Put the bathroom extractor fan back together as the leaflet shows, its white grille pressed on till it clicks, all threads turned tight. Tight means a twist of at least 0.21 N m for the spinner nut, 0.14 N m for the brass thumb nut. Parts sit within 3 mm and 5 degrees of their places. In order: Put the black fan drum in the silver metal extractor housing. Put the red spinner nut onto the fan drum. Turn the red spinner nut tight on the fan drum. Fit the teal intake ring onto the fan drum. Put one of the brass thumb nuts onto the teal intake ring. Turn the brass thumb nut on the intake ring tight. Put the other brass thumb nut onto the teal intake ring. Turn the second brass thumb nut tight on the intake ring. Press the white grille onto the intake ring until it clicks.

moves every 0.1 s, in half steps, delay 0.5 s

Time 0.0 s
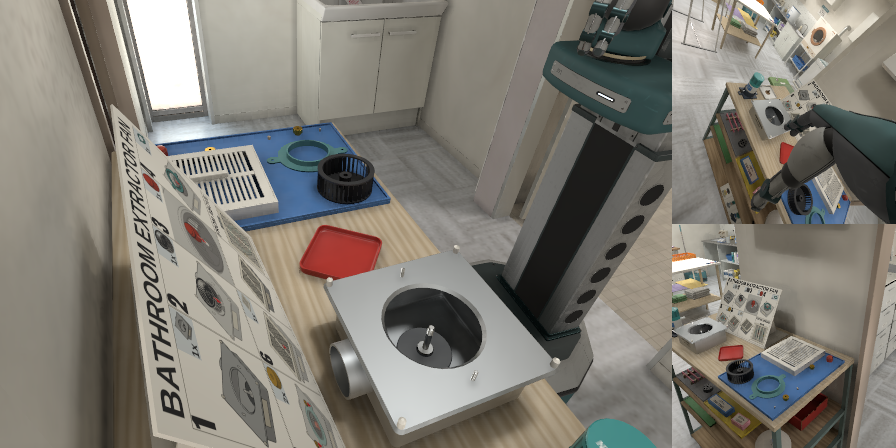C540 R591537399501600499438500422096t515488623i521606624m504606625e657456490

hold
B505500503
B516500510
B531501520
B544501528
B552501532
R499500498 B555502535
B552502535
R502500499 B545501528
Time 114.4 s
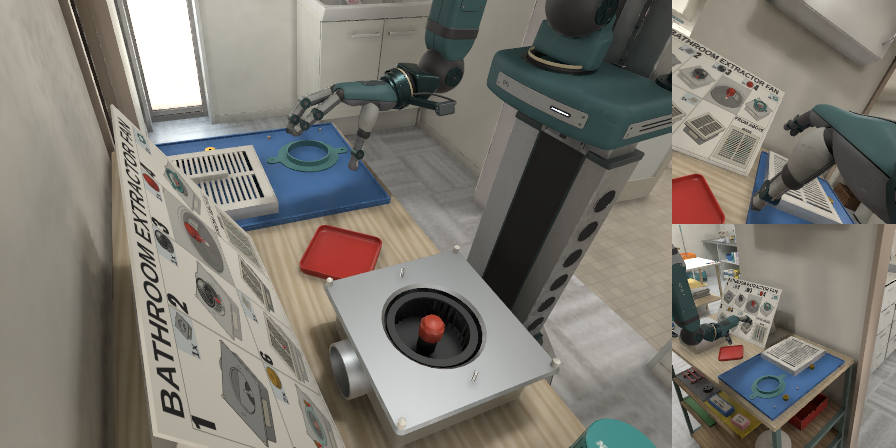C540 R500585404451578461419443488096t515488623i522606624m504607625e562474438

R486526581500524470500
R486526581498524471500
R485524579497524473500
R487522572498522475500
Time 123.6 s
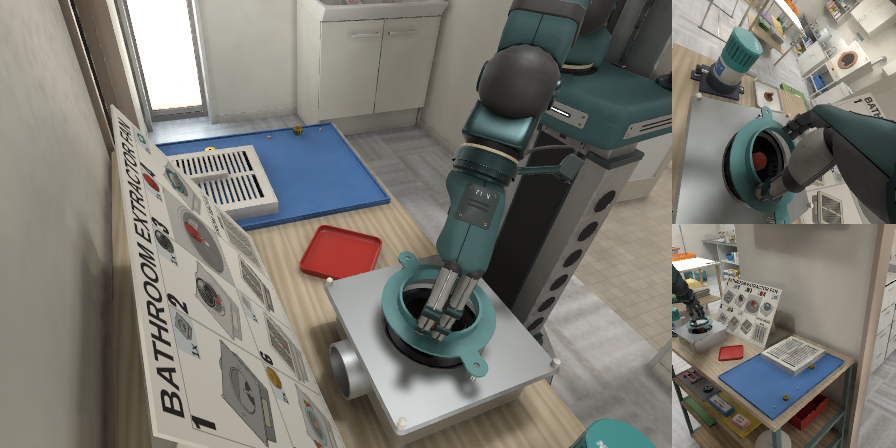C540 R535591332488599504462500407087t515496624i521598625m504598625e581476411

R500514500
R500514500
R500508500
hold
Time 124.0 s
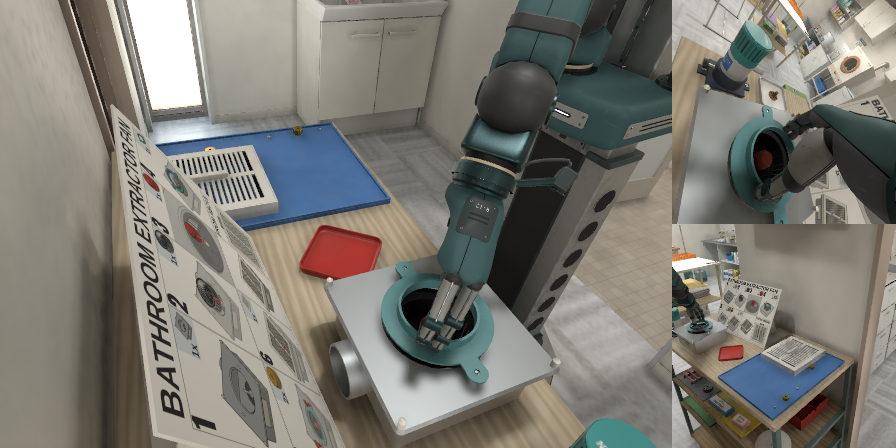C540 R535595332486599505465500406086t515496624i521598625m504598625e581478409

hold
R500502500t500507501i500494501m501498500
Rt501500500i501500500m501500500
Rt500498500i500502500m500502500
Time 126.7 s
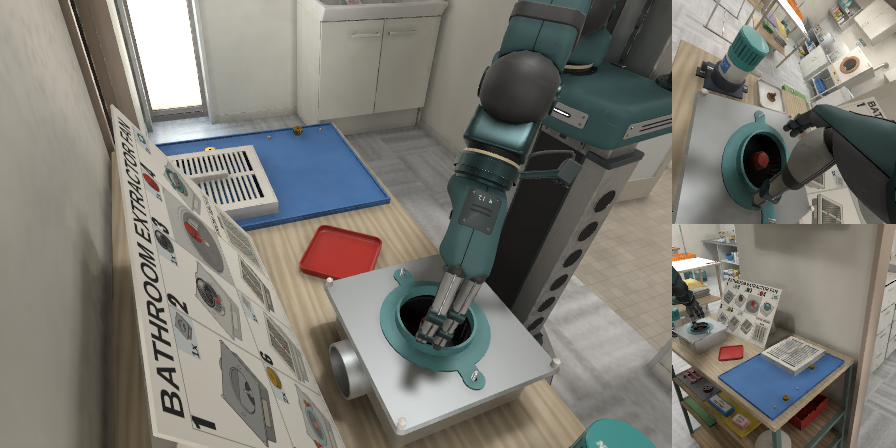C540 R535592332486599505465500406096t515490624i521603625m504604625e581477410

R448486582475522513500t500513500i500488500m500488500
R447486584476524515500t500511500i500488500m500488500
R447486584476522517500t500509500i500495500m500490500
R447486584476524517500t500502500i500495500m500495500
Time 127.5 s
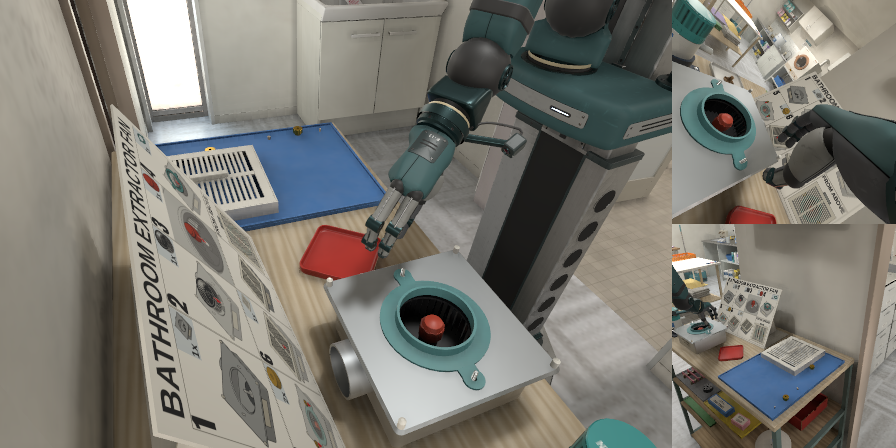C540 R520587355472594483447470421042t515518624i521575625m504576625e578470423

R451498602487526511500i500501500
R454502605490526508500
R456506606492526503500
R460510605497526497500
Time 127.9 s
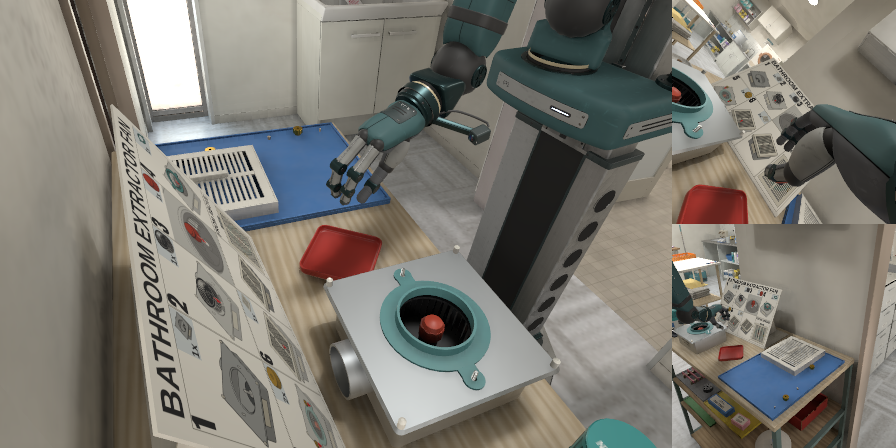C540 R509584373456586473440450438033t515522625i521570625m504570625e572471428

R465514607500526494500
R468518609501526489500
R472522609502526482500
R476524608505526477500
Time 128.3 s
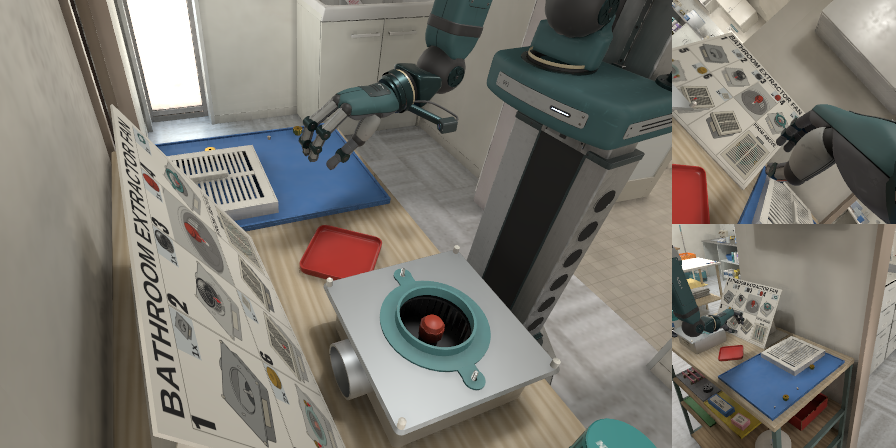C540 R499583394444579474434439457030t515524624i521569625m504569625e565473434

R480526606506526475500
R483528603505524471500
R484528601504524469500
R486528600502524470500
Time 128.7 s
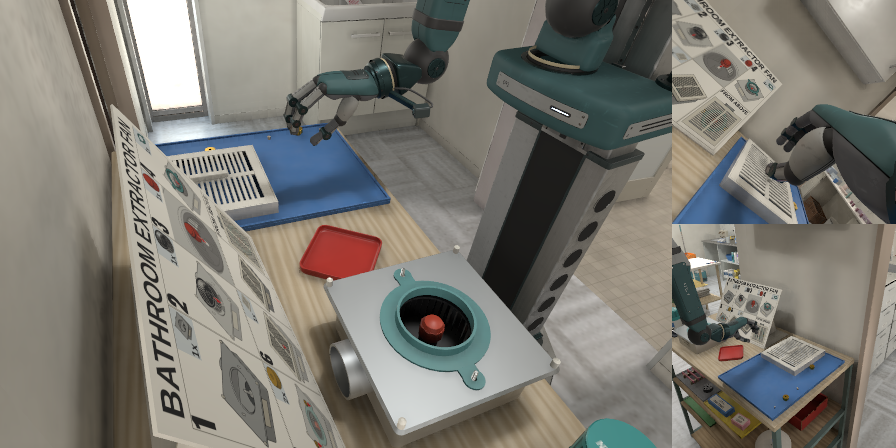C540 R491585417443581484424441472030t515524624i521570625m504569625e560473443

R486528600500524468500
R486528600500524468500
R488528599500522470500
R490526592499520473500
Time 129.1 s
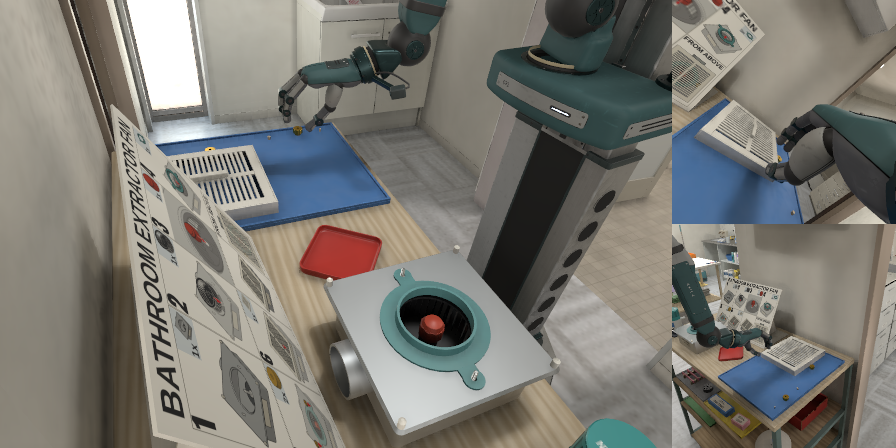C540 R488591439458590495411457486030t515524624i521570625m504569625e560471453

R490524582498518475500
R492516562498514482500
R496510544498508488500
R500504523501504496500
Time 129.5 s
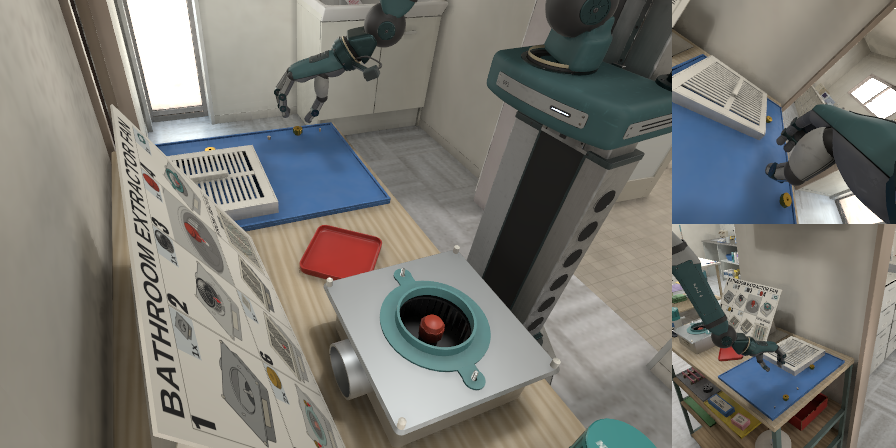C540 R486598460479598500402479503030t515524624i521570625m504569625e560472462

R501502508
R499500504500500500500
R499500503
hold
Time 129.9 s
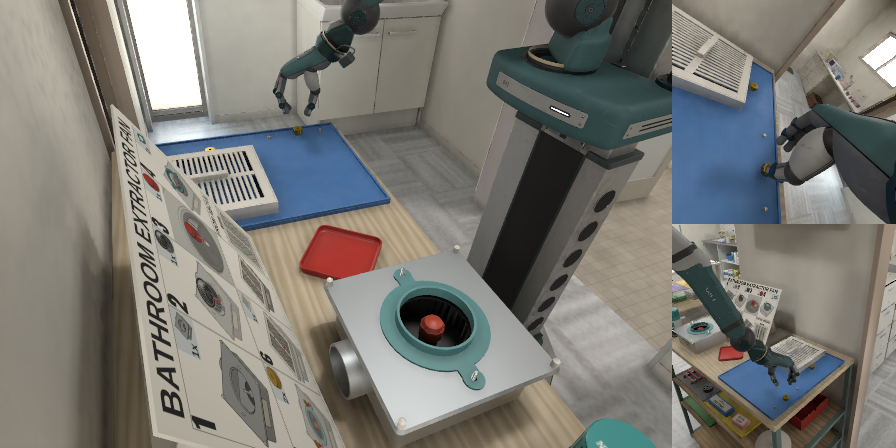C540 R484603476498600500401498516030t515524624i521570625m504569625e557474469

hold
hold
R500516500
R500532500
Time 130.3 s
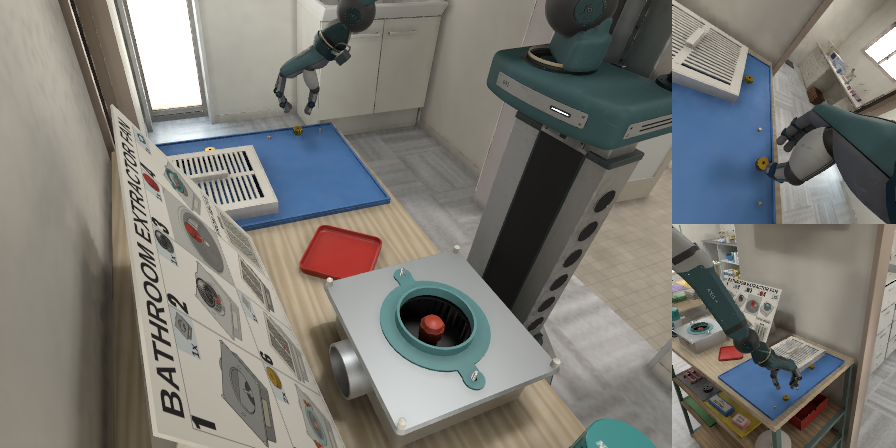C540 R484604479500600500402500518030t515524624i521570625m504569625e556475470

R500542500
R500544500
R500538500
R500530500
R500516500
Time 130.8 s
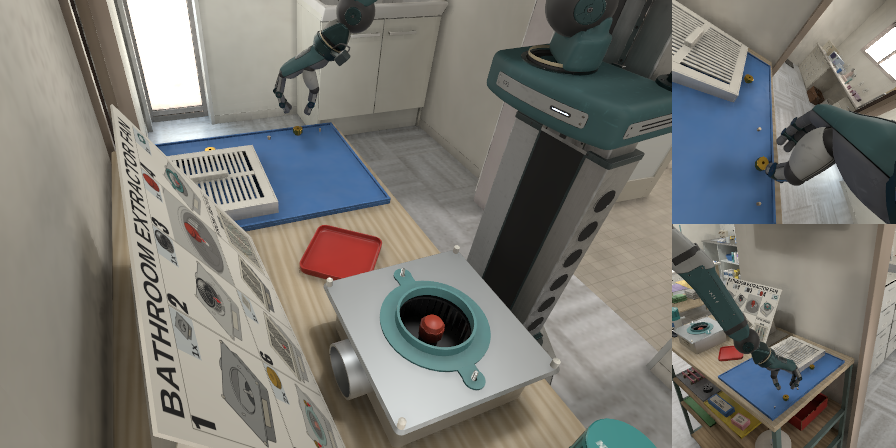C540 R484605479500600500402500518030t515524624i521570625m504569625e556476470

R500504500
hold
hold
hold
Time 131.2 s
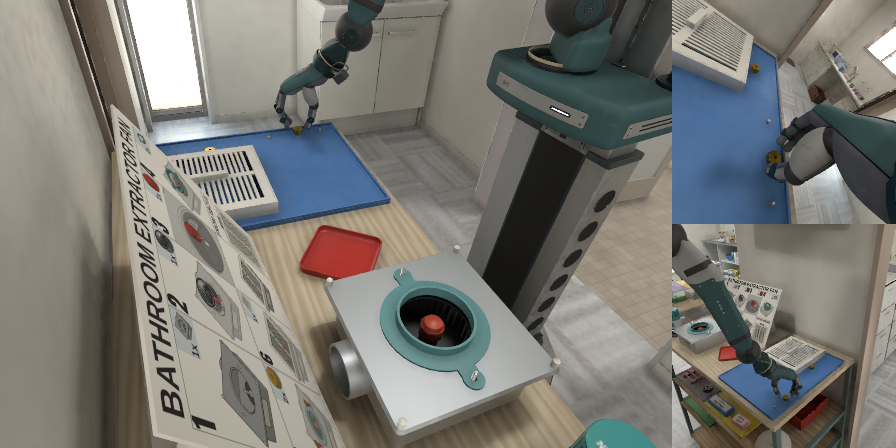C540 R484614479500600500402500518030t515524624i521570625m504569625e550482471

Rt500505500i500496500m500495500
R500500500
Rt500505500i500496500m500495500
Rt500505500i500496500m500495500
Ri500496500m500495500
Rt499500500i500496500m500495500
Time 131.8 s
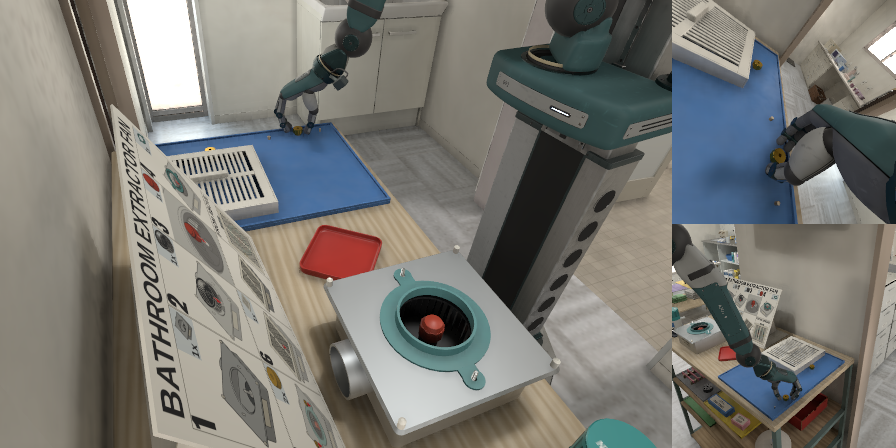C540 R484616479500600500402500518030t515524624i521570625m504569625e548483472

Ri500495500m500499500
Ri500495500
Rt500502500i500499500m500499500
Rt501508498i500498499m500497499
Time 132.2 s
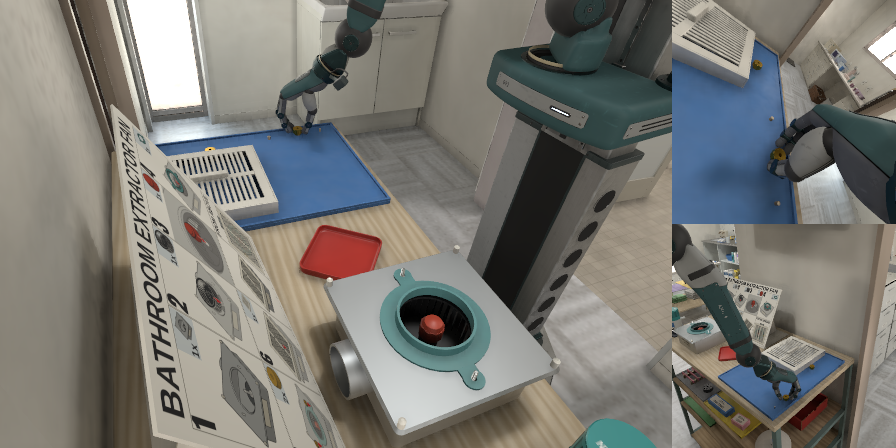C540 R484616479500600500402500518019t516530625i521565625m504563625e548483472

Rt502514496i499495498m500495498
Rt502516495i499492497m501494498
R500496500t501510497i500494498m501496498
R500480500i500494498
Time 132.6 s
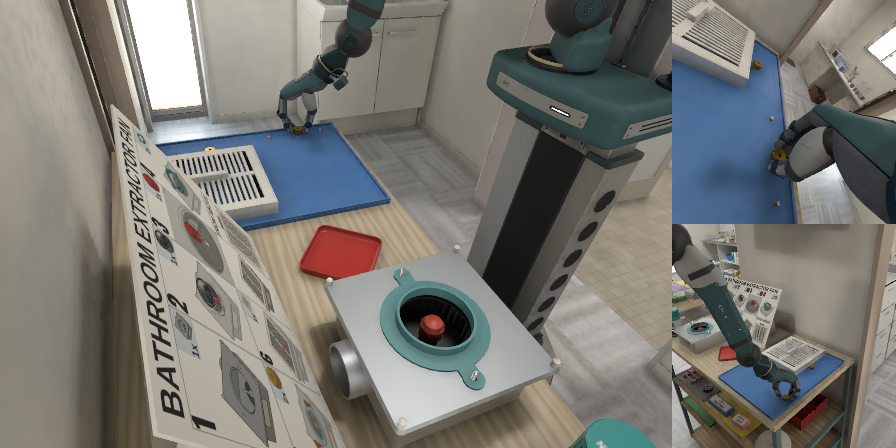C540 R484616479500600500402500518016t515529625i521560626m504561626e548483472

R501460497
R509448478500494500500
R517448452500490500500
R526460423500484500500
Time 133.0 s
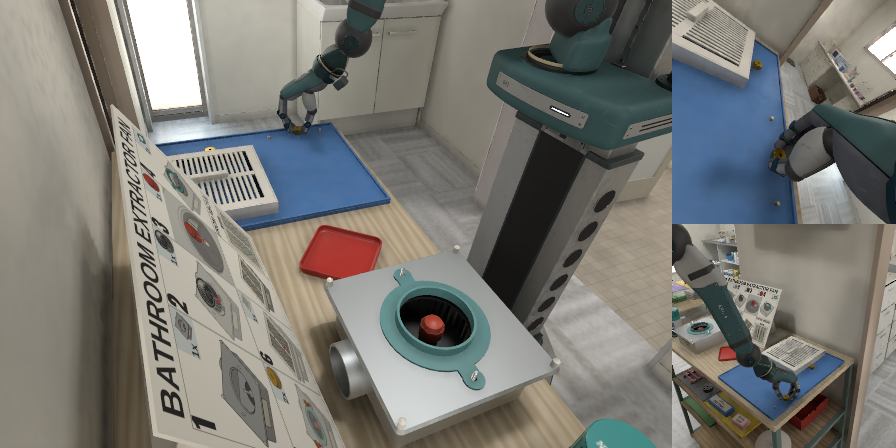C540 R484616479500600500402500518013t515532624i521561625m504560626e548483472

R532474404500478500500t501511497i499493498m500495498
R536482396499476498500t501512496i499492497
R537482394499476498500t501514496m500494498
R537482392500474500500
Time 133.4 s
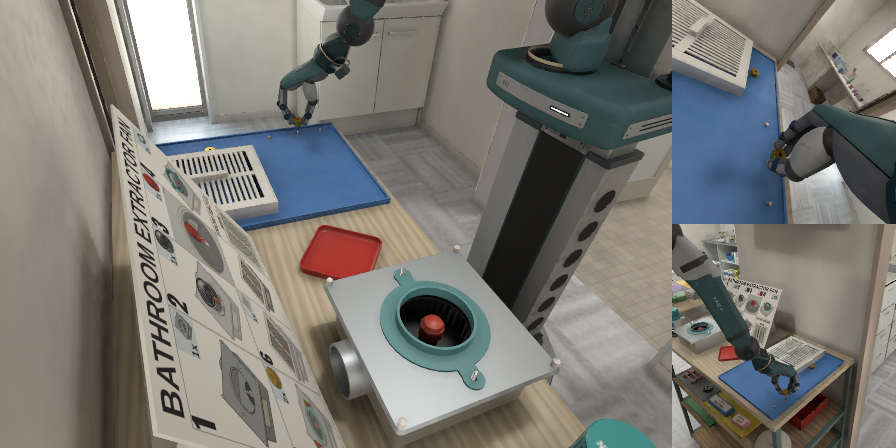C540 R485609477500600500401500516013t515531624i521560625m504560625e553478470

R536482390500474500500
R536482390497474499500
R537482388497474499500
R537484388499472498500
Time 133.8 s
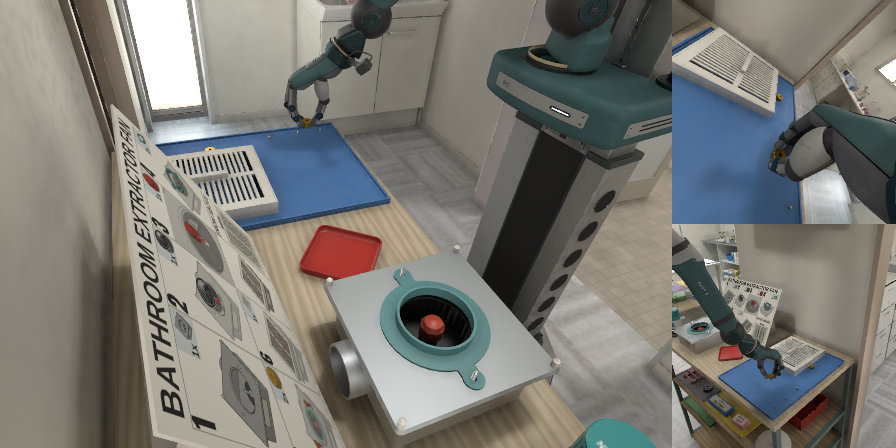C540 R492602459500600500400500502013t515532624i521560625m504560625e560471461

R538482390500472500500
R538482390498472501500
R540482389497472499500
R540482389499474498500
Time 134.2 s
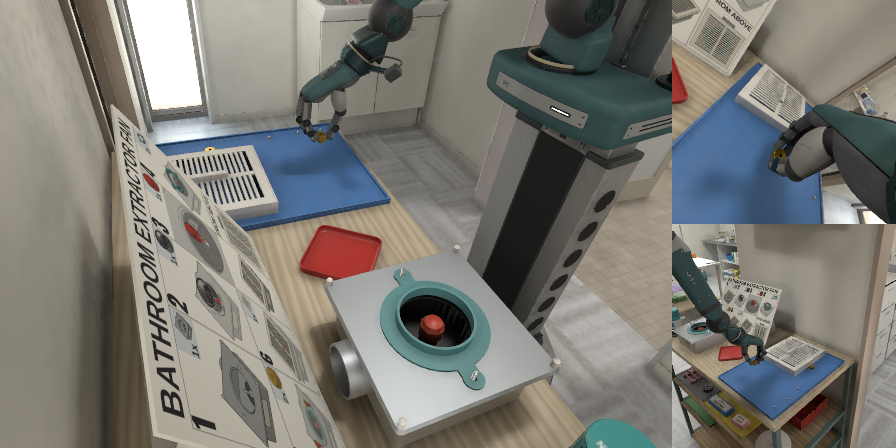C540 R499598437499600500402500482013t515532624i521560625m504559626e567467452

R540482389499474498500
R538484390498474501500
R540486389498474501500
R540490389499476498500
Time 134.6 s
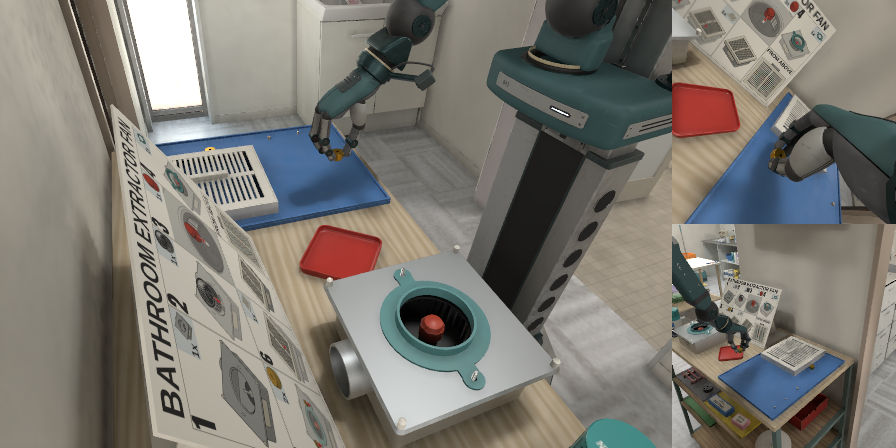C540 R507594414499600500408500462013t515532624i521560625m504559626e573465444

R541494386499476498500
R542496388498476501500
R542500388498478501500
R540502389497480499500
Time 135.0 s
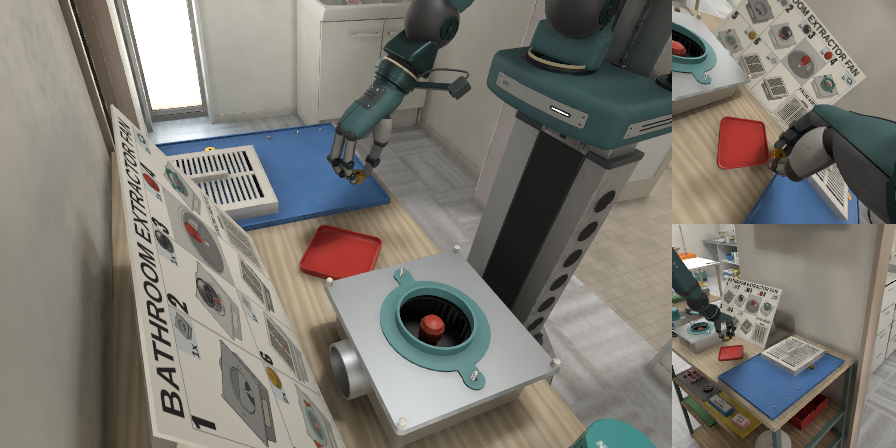C540 R515590391499600500417500444013t515532624i521560625m504559626e577465437

R540504391499480498500
R540502391500480500500
R540502391498480501500
R542502390498482501500
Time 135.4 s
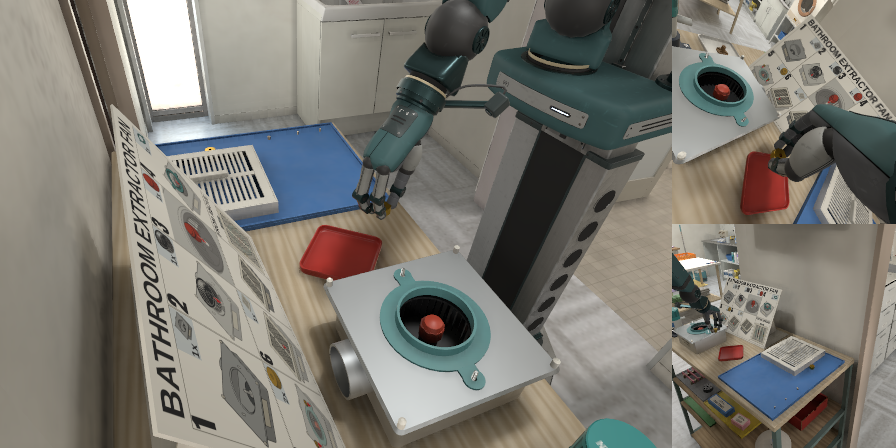C540 R523589368500600501429500430013t515532624i521560625m504559626e580467429

R541502393498484501500
R537502400498486501500
R532504410498488501500
R525510436498492501500
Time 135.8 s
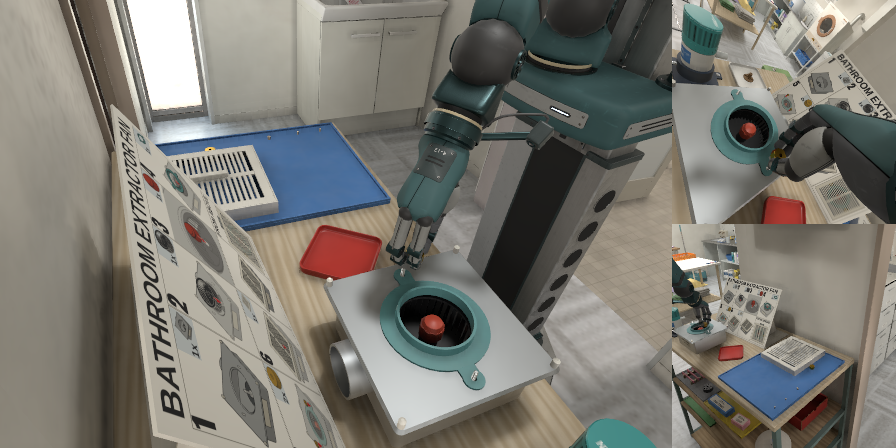C540 R531589345500600501441501419013t515532624i521560625m504559626e580472418

R515516465
R507510485t500511497i500493498
R502504495500500500500t500509498i500494498m500495498
hold
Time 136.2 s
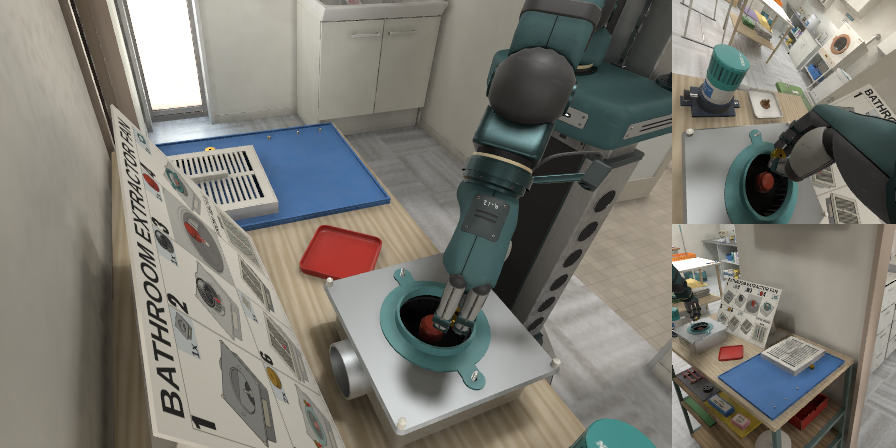C540 R539590322500600501452500413013t515532624i521560625m504559626e582479407

R500500500498500501500
Ri499495498m501496498
R501498502500500500500
hold
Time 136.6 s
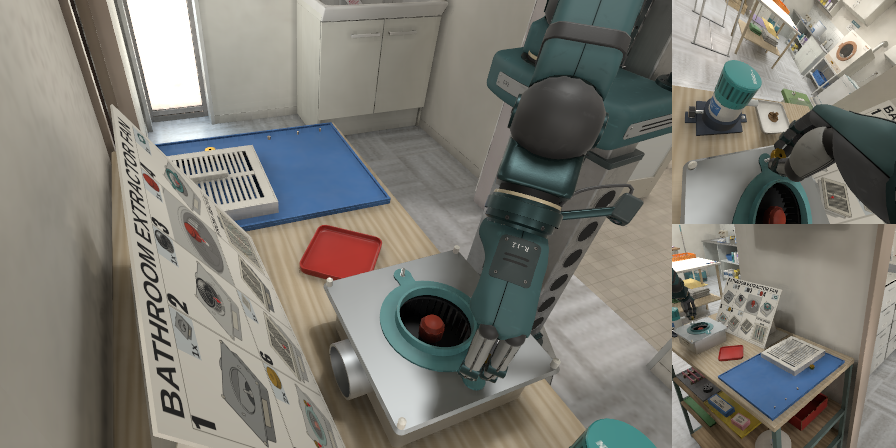C540 R542592313500600500455500411013t515532624i521560625m504559626e582484402

R500500500
hold
R500508500
R503516501
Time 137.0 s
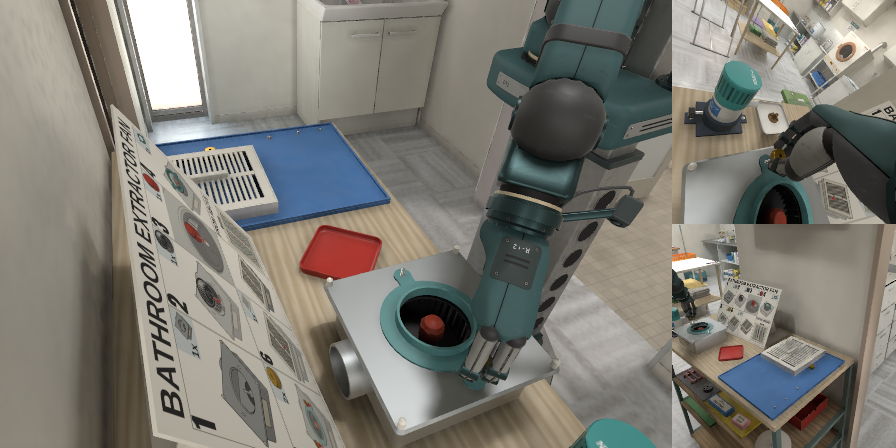C540 R542592313500600499455499411013t515531624i521560625m504559625e582484402

R503518501
R500514500
R498512501
R500512500
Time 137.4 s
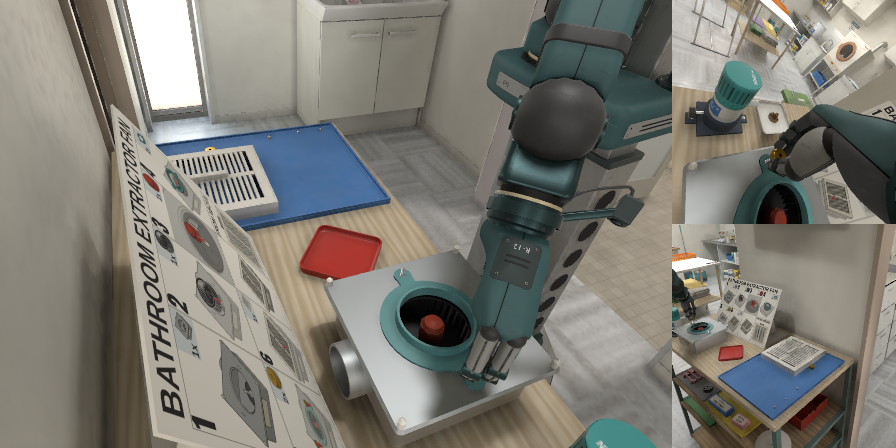C540 R542592313500600500455500411014t515531624i521560625m504559625e582484402

R500508500
hold
Rt501512497
Rt500510497i500495499
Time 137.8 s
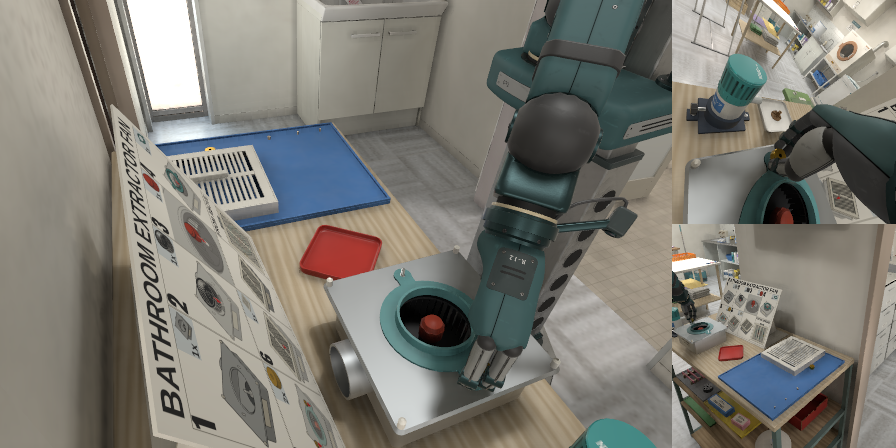C540 R542596313500600500455500411014t515531624i521560625m504559625e582486400

Rt501511497
R501502502497506497500t501512496i500494498m500495498
R499502503491514493500t501514496i499493498
R497502503488528483500t501513496
R495502504485542474500
R494502506477556464500
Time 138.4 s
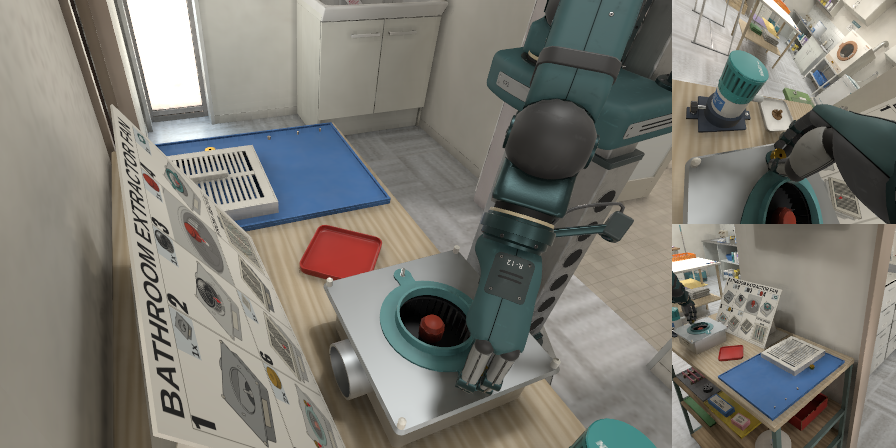C540 R542597313500600500455500411013t515531624i521560625m504559625e581487400

R493502509469568458500
R493504511463570454500
R496504512461568454500
R497504510463556462500
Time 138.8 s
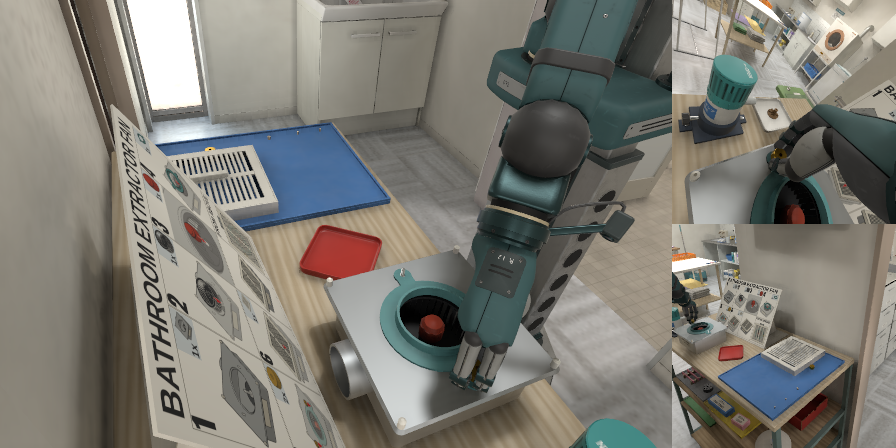C540 R542597313509599492442498419013t515532624i521560625m504560625e581486400

R499504509471540472500
R500502506484522484500
hold
R502502499499502498500
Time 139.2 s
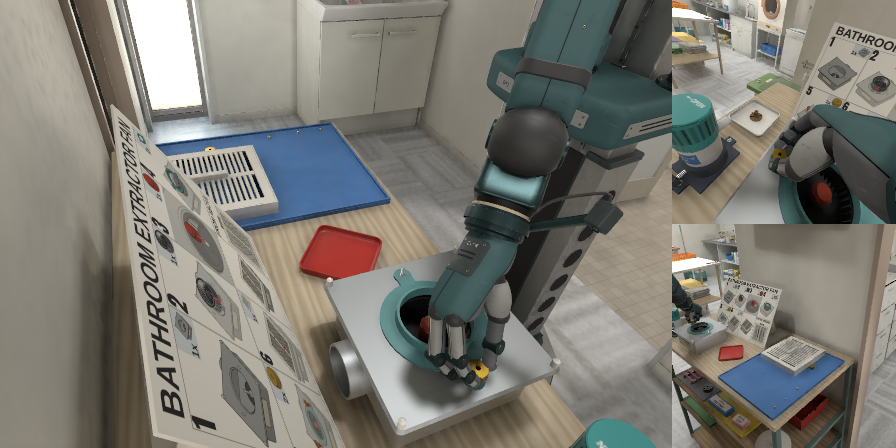C540 R542597313527587459411507456013t515531624i521560625m504560625e580485402

hold
hold
R502502499503496503500t502511497i500495498m500496499
R502502499508490506500t501504499i500498499m500499499
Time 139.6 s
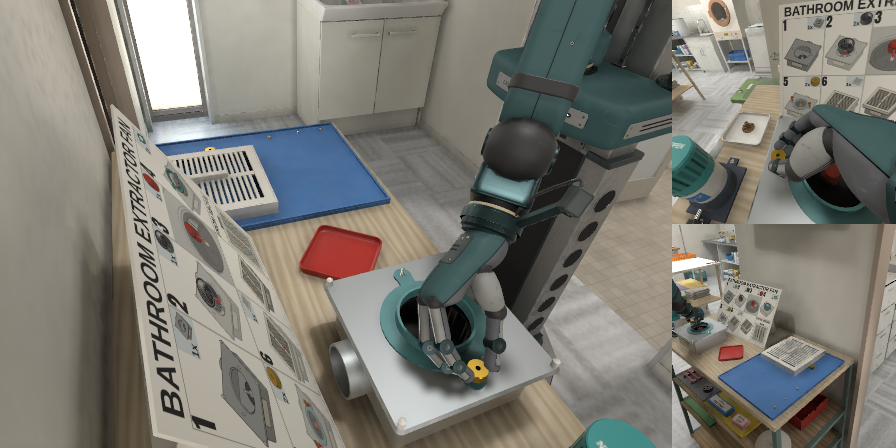C540 R541597314528573437404517477014t514530624i521560625m504560625e579485402

R503500497518478515500t500499500i500501500m500501500
R504498494529460528500t499497500i500503500m500504500
R505498490538440542500t499495500i500505500m500506501
R506496485543422551500i500506500m500507501
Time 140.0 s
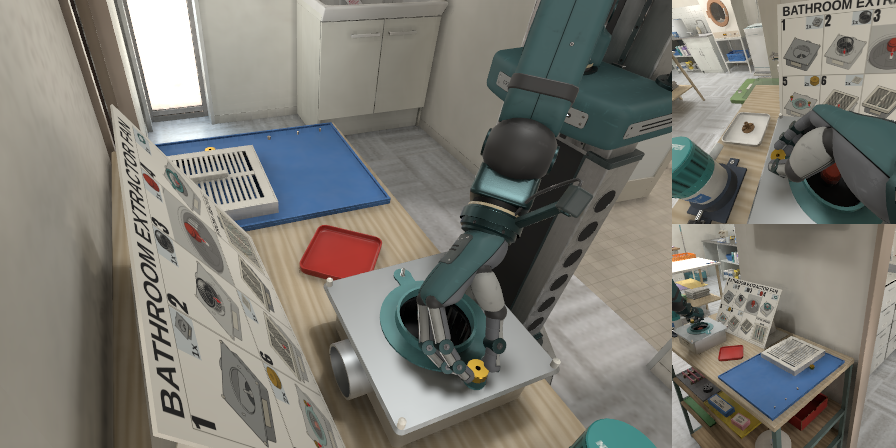C540 R541597314528573437404518477014t514530624i521560625m504560625e579486402

R506496487543414557500t500499500
R509496490539410558500t501501500i500502500
R513496494532410561500
R513498495524410564500
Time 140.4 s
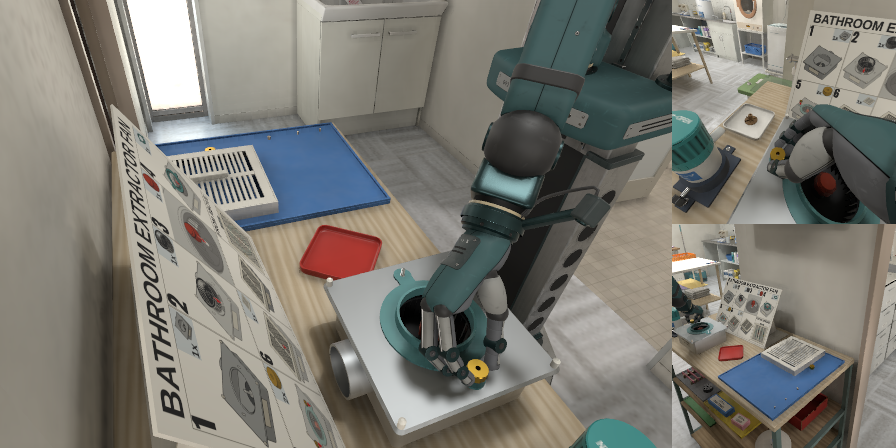C540 R541597314527586457410508458019t515528625i521563625m504562624e580485402

R513500500515412569500
R514502504508418573500
R513502506502432567500
R508504506501448557500
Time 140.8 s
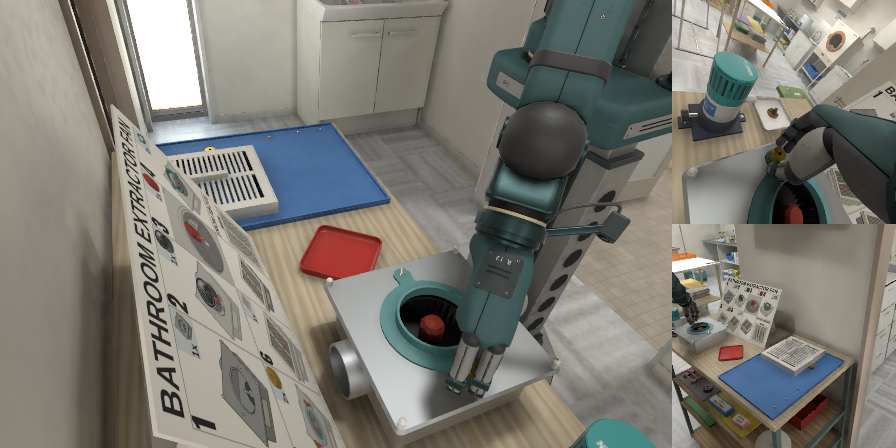C540 R542597313500600497454498411027t515526625i521568625m504568625e581486400

R505502502499470534500
hold
hold
hold
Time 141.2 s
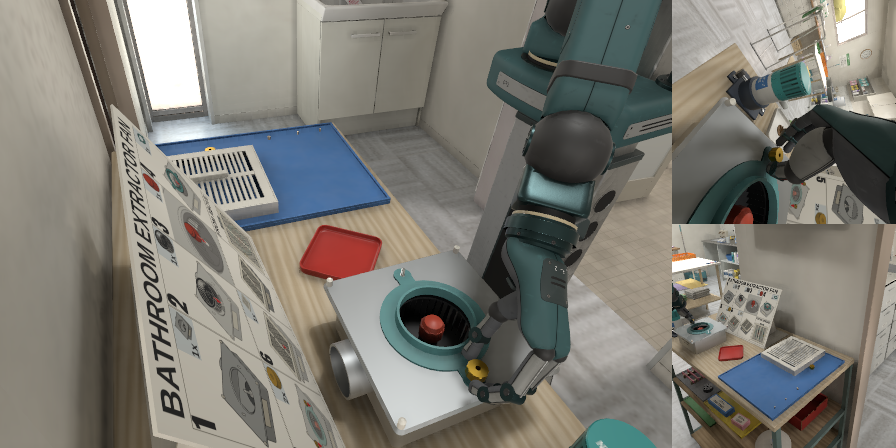C540 R543597313450586492517501401026t515526625i521568625m504568625e584485400

Rt500506500i500495500m500495500
R498502501501502497500
R498500501501504496500t500506500i500495500m500495500
R498500501499506492500t500500499i500495500m500495500
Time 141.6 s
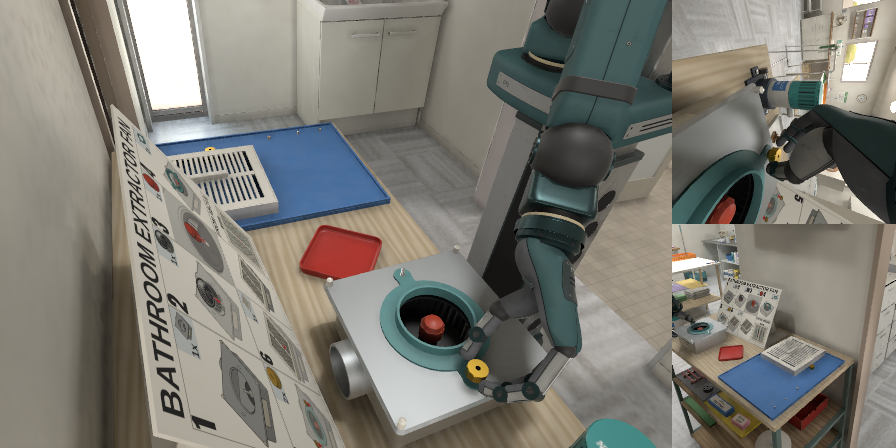C540 R543597313436574481534506406026t515526625i521568625m504568625e586485400

R497498499502516482500t500502499i500499500m501500500
R494498496502528468500t500507498i500497499m500500499
R492498494499548449500t501512497i499494498m500499499
R490498495497568436500t502515496i499492497m500497499
R488498496491580431500
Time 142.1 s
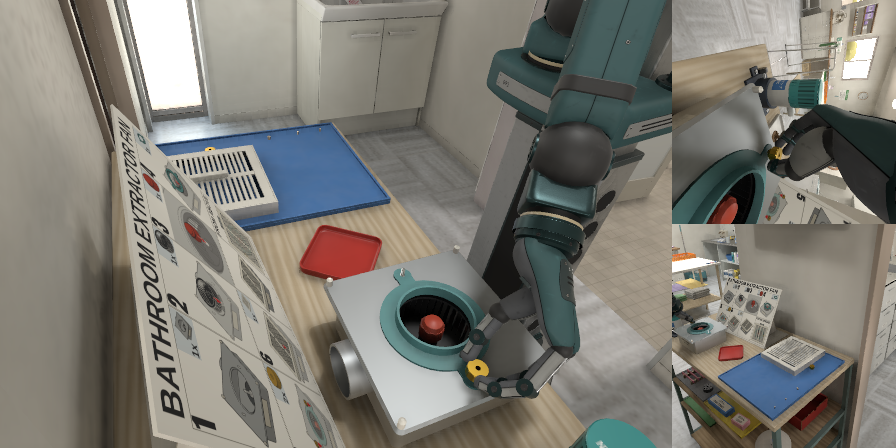C540 R543597313437576483533505406018t515530625i521563626m504562625e586485400

R487500498483588432500
R488500502474590437500
R489500506466590440500
R491502510461590442500
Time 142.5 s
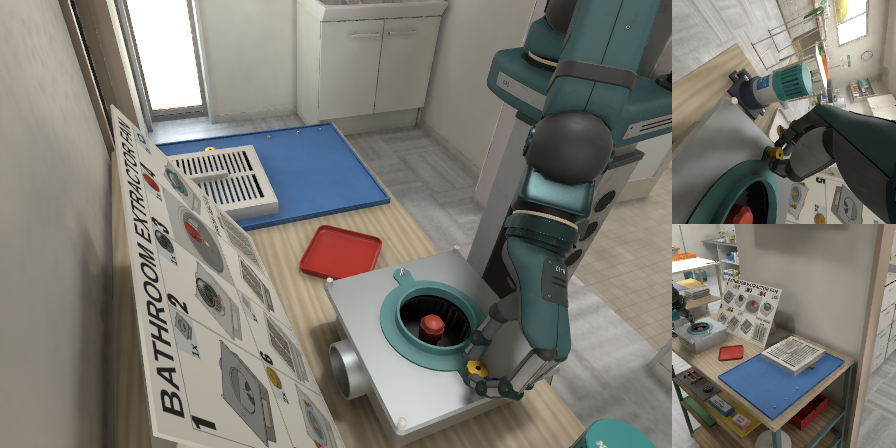C540 R542597313461592497505499400015t514531624i521562625m504561624e584485400

R491504511455588444500
R494504513452580447500
R498504511454568452500
R498504507471540472500t505513496
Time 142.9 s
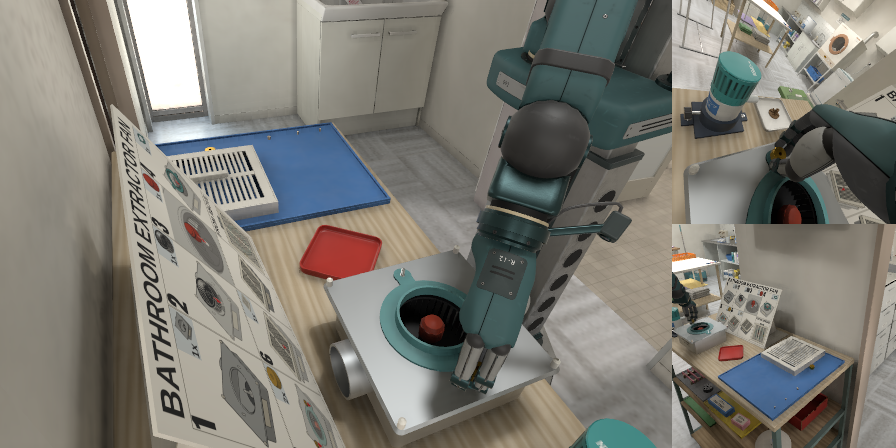C540 R542597313509599492441498419014t513532624i521562625m504560624e581486400

R499502503490514491500
hold
hold
R501502497503498501500t505510498i500495499
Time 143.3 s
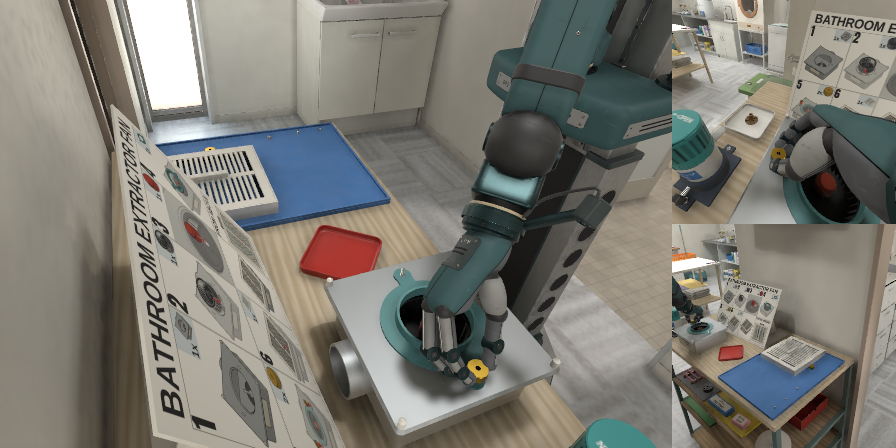C540 R541597314529580448406512468014t513532624i521562625m504561624e580485402

R501500497506492506500t501504499i500498499m500499500
R502500495516478516500t500499500i500501500m500501500
R501498491529460528500t500497500i500503500m500504500
R502496489540440541500t500496500i500504500m500505500
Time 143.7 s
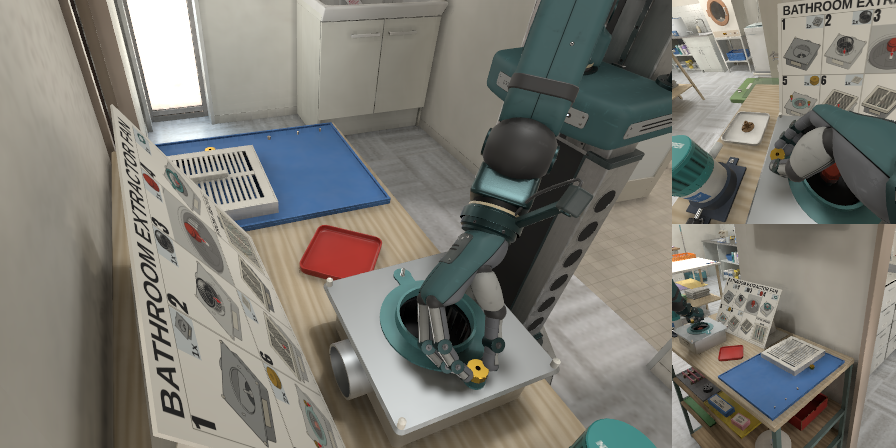C540 R541597314528573438404518478014t513531624i521561625m504561624e579485402

R506496487543422551500
R509496489542414555500m500502501
R509498490537410557500t501499500i500501500m500502501
R511498494532410561500i500501500
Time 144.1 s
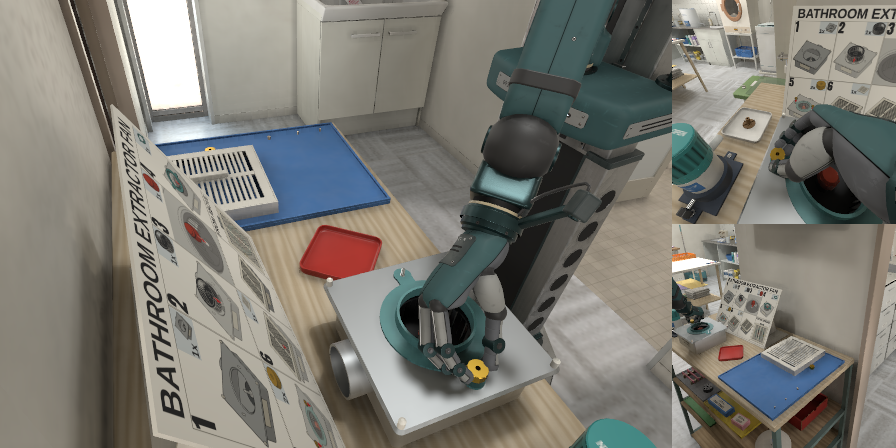C540 R541597314528581448406512467017t513530624i521562625m504561624e580485402

R514500497524410564500t501500500
R513500500515412569500t501500500i500501501m500501501
R513500502510416573500
R512502504502432567500
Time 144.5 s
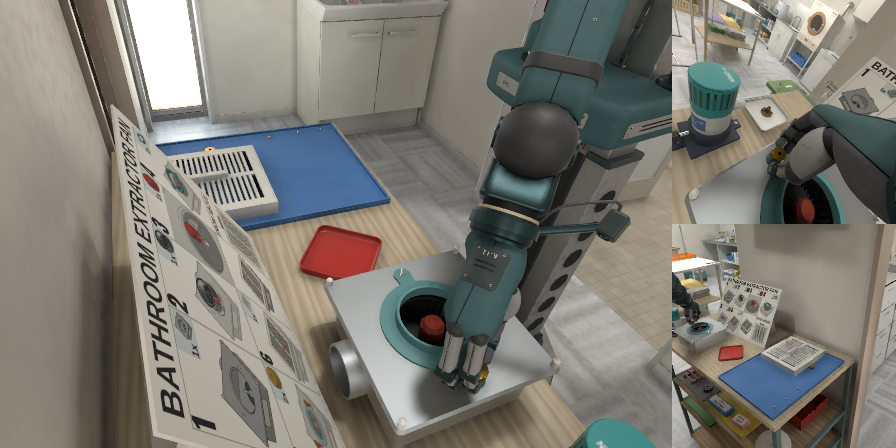C540 R542597313510599490439498421024t513526624i521566625m504566624e580486401

R508504506499448558500
R506502504499472534500
R501500502499490511500
hold
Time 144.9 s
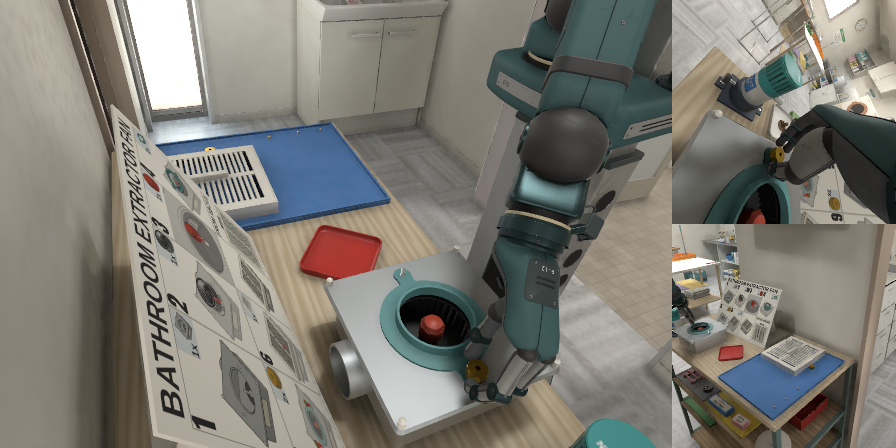C540 R542597313462592498503499400026t515526624i521567626m504567625e583486400

hold
Rt500505500i500493500m500494500
R500500500499502498500
R500500500501504496500t500505500i500493499m500494499
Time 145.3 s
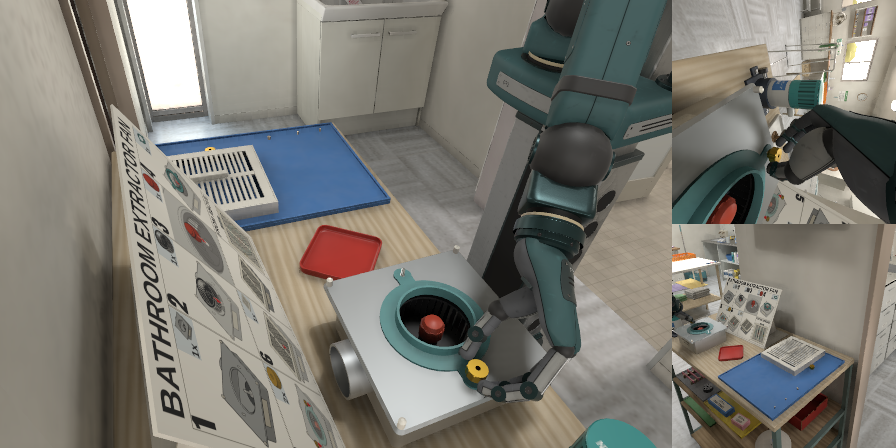C540 R543597313436574481534506406026t515526624i521567626m504567626e586485400

R500500500501506491500t500502499i500497499m500499499
R497500499502516480500t501507498i500494498m500499499
R495498498502528468500t502512497i500491497m500498499
R492498496499548449500t502513497i499490497m500497499
